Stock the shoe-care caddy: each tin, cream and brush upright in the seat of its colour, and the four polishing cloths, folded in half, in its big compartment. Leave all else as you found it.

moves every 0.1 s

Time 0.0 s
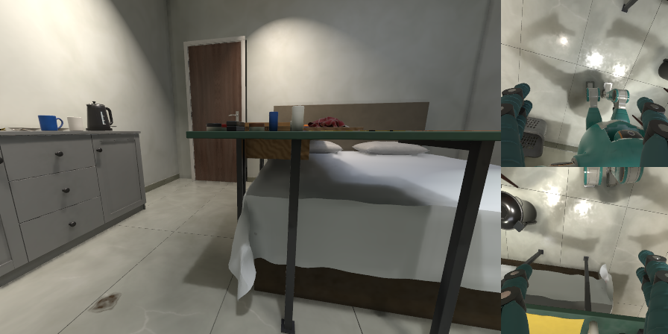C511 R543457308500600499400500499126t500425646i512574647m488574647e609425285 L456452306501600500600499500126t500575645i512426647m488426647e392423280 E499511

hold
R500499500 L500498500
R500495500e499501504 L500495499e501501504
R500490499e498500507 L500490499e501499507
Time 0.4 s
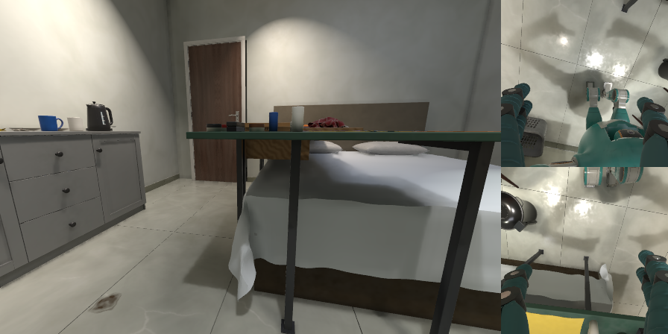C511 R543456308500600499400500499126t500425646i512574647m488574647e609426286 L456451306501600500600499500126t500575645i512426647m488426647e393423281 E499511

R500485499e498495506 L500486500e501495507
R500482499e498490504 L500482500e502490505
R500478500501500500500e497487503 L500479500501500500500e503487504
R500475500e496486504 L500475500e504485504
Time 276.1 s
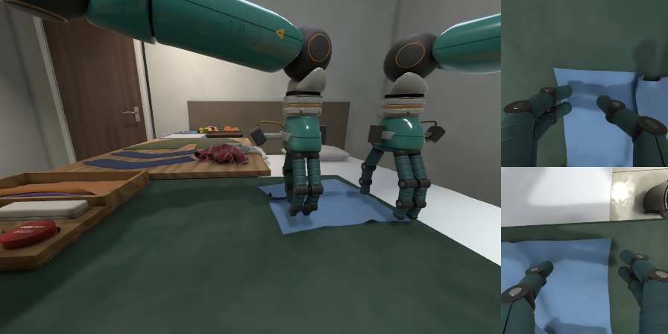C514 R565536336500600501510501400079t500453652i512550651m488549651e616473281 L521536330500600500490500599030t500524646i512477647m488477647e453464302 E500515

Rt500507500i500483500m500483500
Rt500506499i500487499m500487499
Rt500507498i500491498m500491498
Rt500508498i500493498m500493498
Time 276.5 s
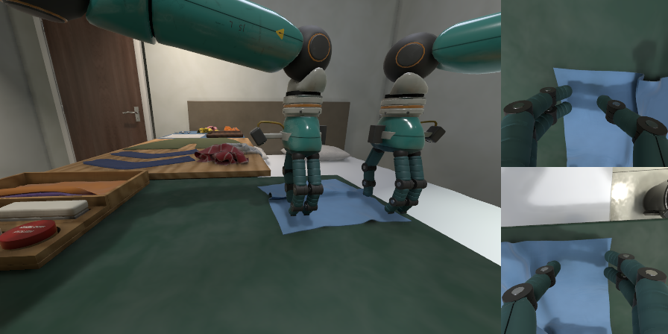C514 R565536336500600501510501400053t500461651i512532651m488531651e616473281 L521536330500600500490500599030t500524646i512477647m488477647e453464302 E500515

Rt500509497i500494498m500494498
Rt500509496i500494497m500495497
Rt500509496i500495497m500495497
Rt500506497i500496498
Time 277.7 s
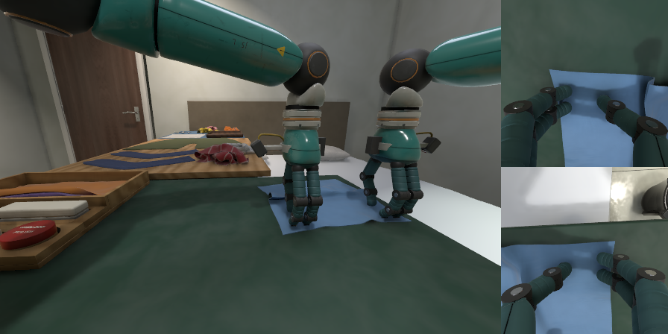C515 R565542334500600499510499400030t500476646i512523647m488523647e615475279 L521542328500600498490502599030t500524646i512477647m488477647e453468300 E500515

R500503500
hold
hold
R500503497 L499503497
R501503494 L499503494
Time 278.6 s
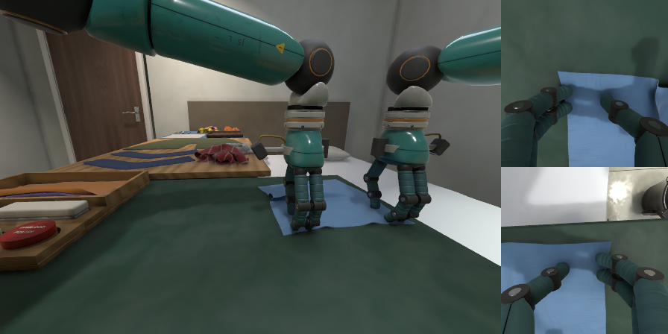C515 R565542330500600500510500400032t500473646i512521646m488522646e617474277 L521542324500600499490501599033t500528646i512478647m488477647e452467300 E500515

R501503485 L500503485
R501503485 L500503485
R501503485 L500503485
R501503485 L500503485
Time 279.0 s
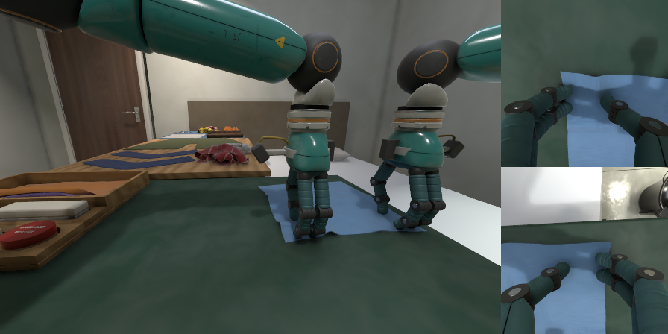C515 R565542325500600500509500400031t500473646i512521646m488522646e620474274 L521542319500600500490500599033t500528646i512478647m488477647e450467301 E500515

R502503486 L501503486
R502503487 L501503487
R501503489 L500503489
R501503491 L500503491
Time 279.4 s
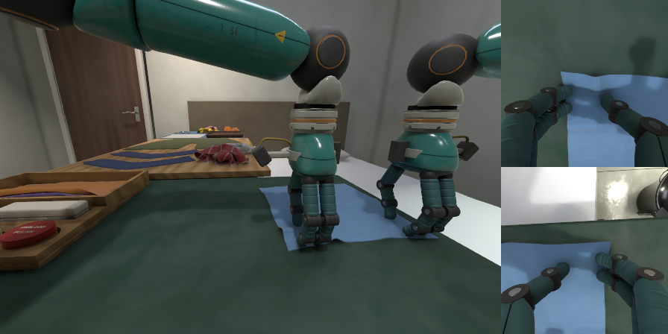C515 R565542320500600500510500400031t500473646i512521646m488522646e622473272 L521542315500600500490501599034t500528646i512478647m488477647e450466301 E500515

hold
hold
hold
R500499497 L500500497
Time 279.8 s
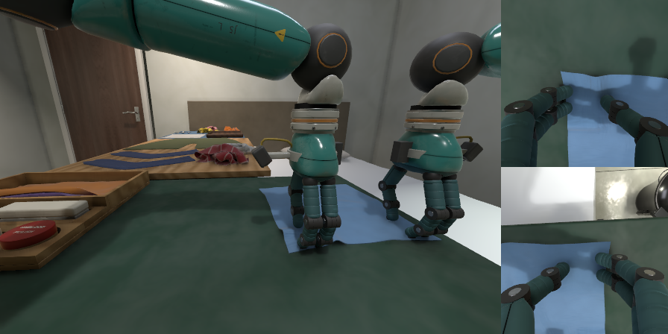C515 R565542319500600500509500400032t500473646i512521646m488522646e622473271 L521542313500600499490501599034t500528646i512478647m488477647e450466301 E500515

R500495497 L500495497
R500491499 L500491499
R500488502 L500488502
R500489505 L499489505
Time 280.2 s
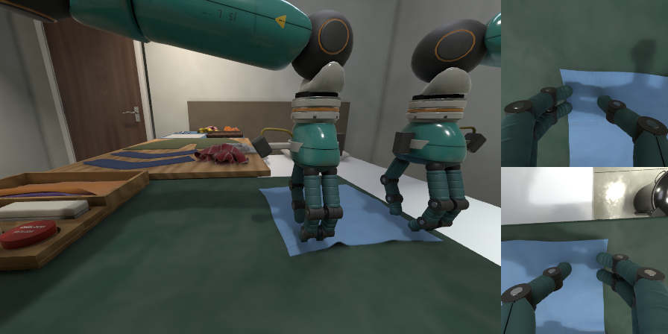C515 R565538318500600499510499400030t500475646i512522647m488522646e622471271 L521539313500600498490502599030t500525646i512478647m488477647e449465301 E500515

R500490510 L499489509
R499490515 L499490514
R498489518 L498489518
R498488521 L498489521
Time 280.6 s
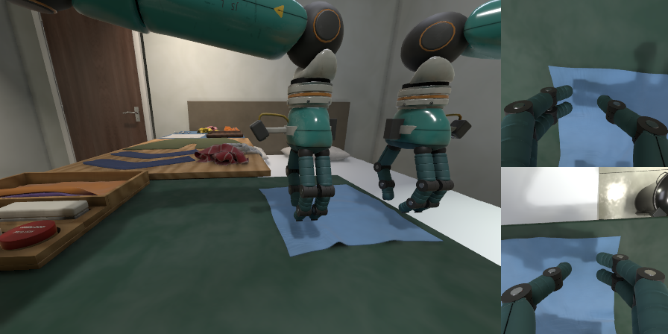C515 R565533325500600498510498400030t500475646i512522647m488522646e620470274 L520533320500600498490502599030t500524646i512478647m488477647e449463301 E500515

R499488523 L498488523
R499489523e488495512 L498488522
R499489521 L498489520
R499490517 L498491517
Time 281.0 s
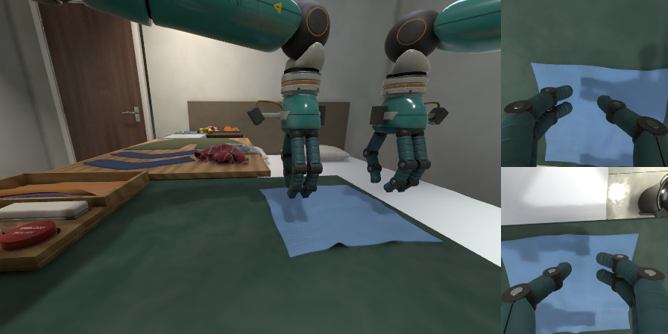C515 R564528334500600498510498400030t500475646i512522647m488522646e615469279 L519529329500600498490502599030t500524646i512478647m488477647e451461300 E500515

R499493514 L499493514
R499494511 L500494510
R500497507 L499496507
R500498503 L499498504
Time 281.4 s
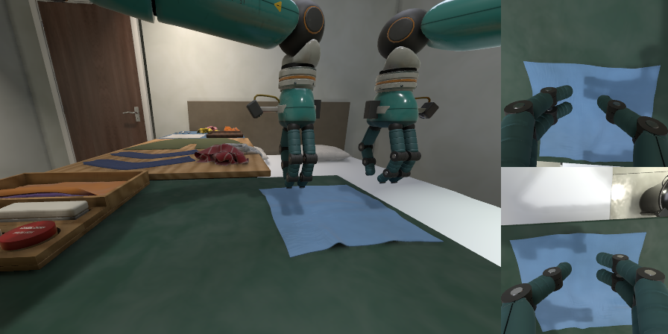C515 R564526339500600498510498400030t500475646i512522647m488522646e612469282 L519526333500600498490502599030t500524646i512478647m488477647e453460300 E500515

hold
hold
R500501500
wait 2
R500504501 L500504501
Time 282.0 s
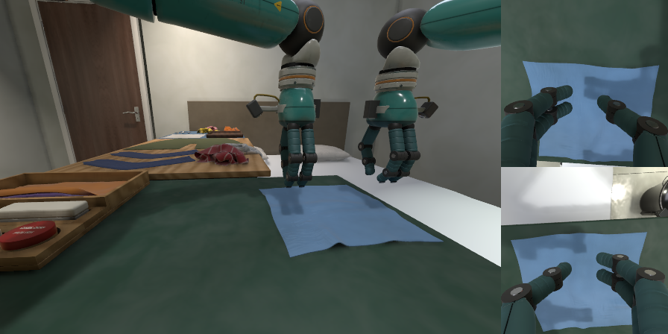C515 R564526339500600499510499400030t500475646i512522647m488522646e612469282 L519526333500600498490502599030t500524646i512478647m488477647e453460300 E500515

R500508502 L500509503
R499514503 L500514504501500500500
R499517504 L499517505
R499518504 L499518505501500500500
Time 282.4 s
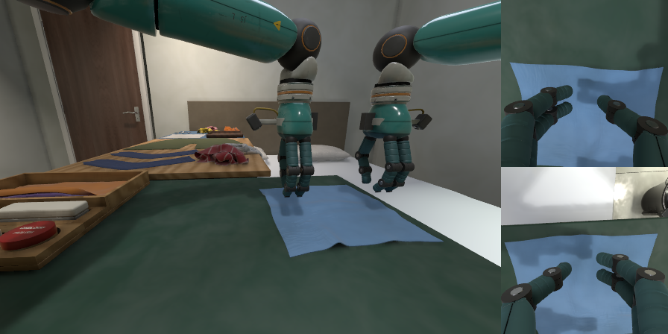C515 R564532340500600498510498400030t500475646i512522647m488522646e611471283 L519531335500600499490501599030t500524646i512478647m488477647e454463300 E500515

R500516503501500500500 L500516504501500500500
R500514502 L500514503
R500512501 L500513502501500500500
R499511500 L500511501
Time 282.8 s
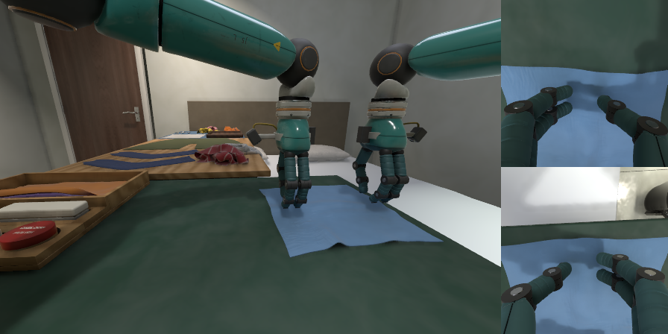C515 R564538341500600499510499400030t500475646i512522647m488522646e610474283 L519538336500600501490499599030t500524646i512478647m488477647e454467300 E500515

R500511500 L500510500
R500509500 L500509500
R500507500 L500507500
R500505500 L500505500
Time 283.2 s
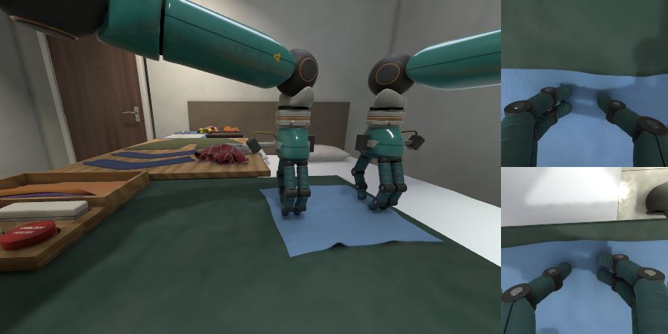C515 R564542341500600499510499400030t500475646i512522647m488522646e610476283 L519542336500600501490499599030t500524646i512478647m488477647e455469300 E500515

R500505500 L500504500
L500503500
hold
hold
Lt500485499i500512499m500512499
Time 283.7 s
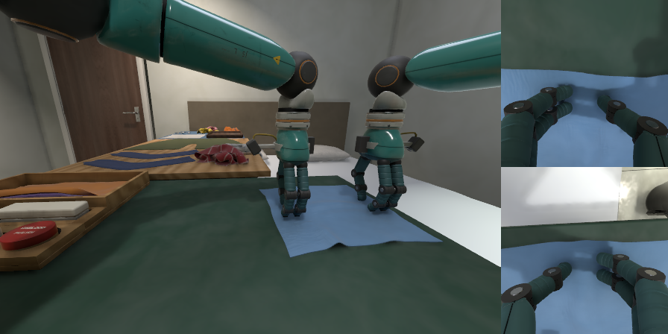C515 R564542341500600499510499400030t500476646i512523647m488522646e610477283 L519542336500600501490499599030t500524646i512478647m488478647e455469300 E500515

hold
Lt500485499i500512499m500512499
Lt500492499i500513498m500511498
Li500512497
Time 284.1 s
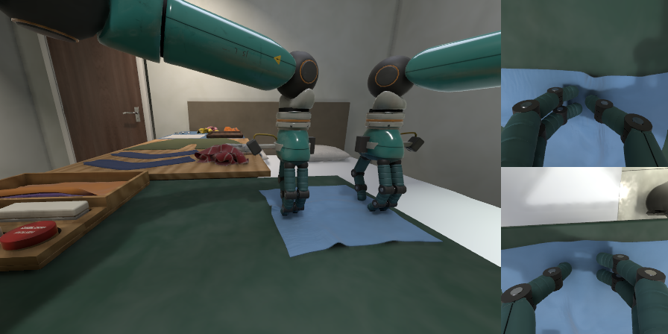C515 R564542341500600499510499400030t500475646i512522647m488522646e610477283 L519542336500600500490500599002t500509645i512487647m488492645e455469300 E500515

hold
hold
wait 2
Rt500514499i500489499m500489499
hold
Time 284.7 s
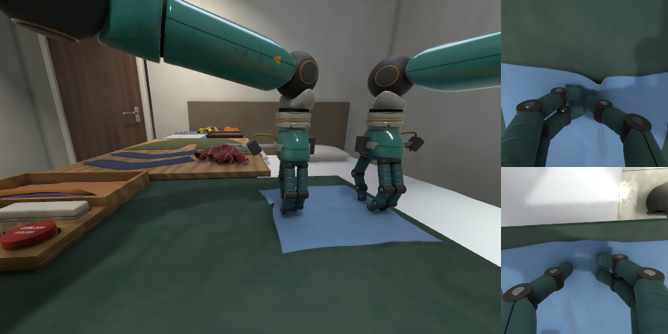C515 R564542341500600499510499400022t500480646i512520647m488518646e610477283 L519542336500600501490499599000t500508645i512489646m488495644e455469300 E500515

Rt500515499i500488499m500489499
Rt500510499i500488498m500489498
Ri500491498
hold
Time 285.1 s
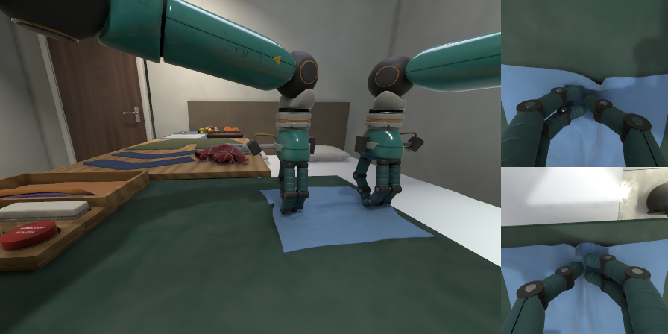C515 R563542341500600500510500400000t500490645i512507645m488508645e610477283 L519542336500600501490499599000t500508645i512489646m488495644e455469300 E500515

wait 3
R501501499 L499501501
L499500501
R501500500
R501499500 L500499501
R500497500 L500497501
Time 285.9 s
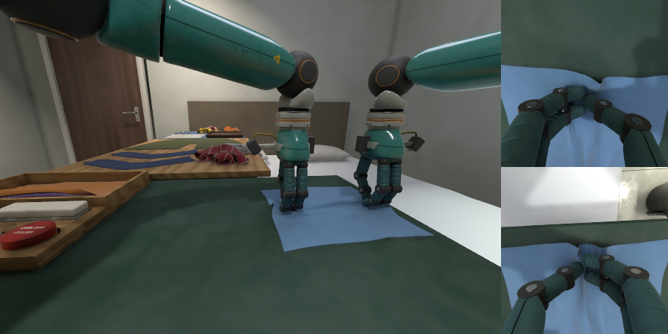C515 R564542341500600499510499400000t500491645i512506644m488507645e610476283 L519542336500600501490499599000t500508645i512493645m488495644e455469300 E500515

R500496500 L500496500
R500494500 L500495500
R500494500 L500494500
R500494500 L500493500
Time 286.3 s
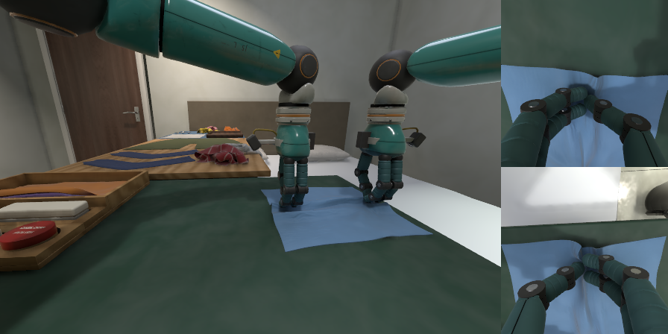C515 R564540341500600499510499400000t500491645i512506644m488506645e610476283 L519540336500600501490499599000t500508645i512495644m488495644e455468300 E500515

R500494500 L500494499499500500500
R500494500 L500495500
R500495500 L500496500
L500497500
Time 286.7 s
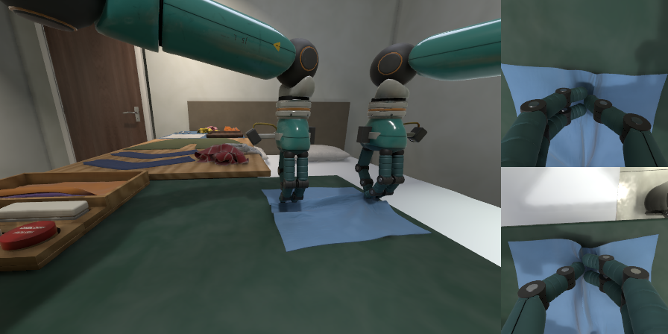C515 R564537341500600499510499400000t500491645i512506644m488506645e610474283 L519538336500600500490500599000t500508645i512495644m488495644e455467300 E500515

hold
L500500500
hold
Lt500511500i500489502m500489502
Lt500513500m500489501
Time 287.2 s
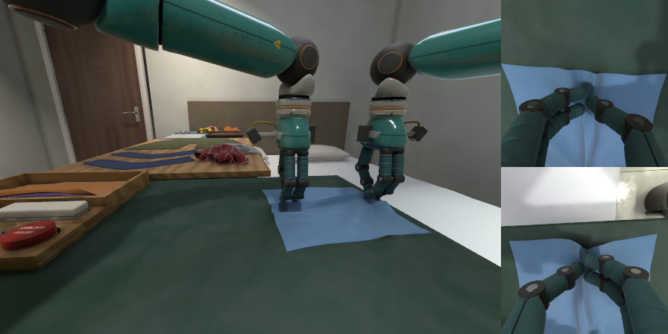C515 R564537341500600499510499400000t500491645i512506644m488506645e610474283 L519537336500600500490500599004t500512645i512491645m488491645e455467300 E500515

Lt500514500i500488501m500489501
Lt500512501i500488501m500488501
Li500488501m500488501
hold
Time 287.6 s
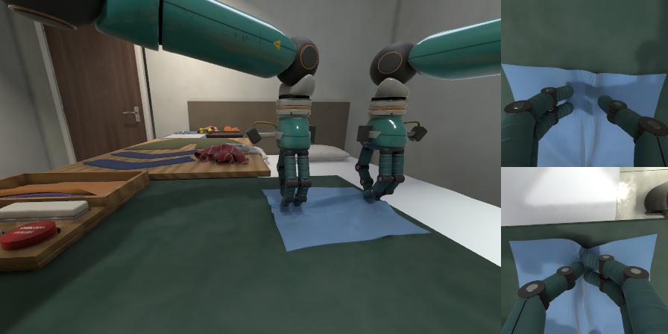C515 R564537341500600499510499400000t500491645i512506644m488506645e610474283 L519537336500600500490500599032t500526646i512477646m488477647e455467300 E500515

Lt500502500
Li500498500
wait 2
L500503501
L501505502
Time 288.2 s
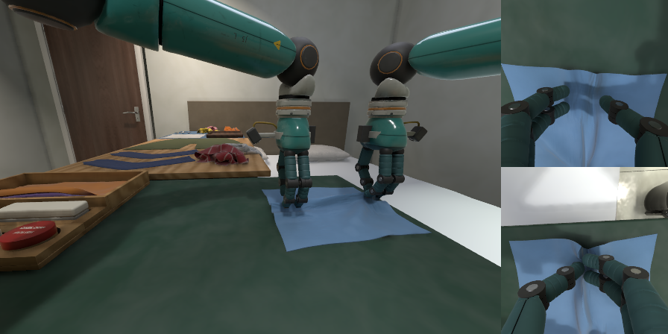C515 R564537341500600499510499400000t500491645i512506644m488506645e610474283 L519537336500600500490500599036t500527646i512474647m488474647e455467300 E500515

L501507503
L501507503
L501507501
L501505500
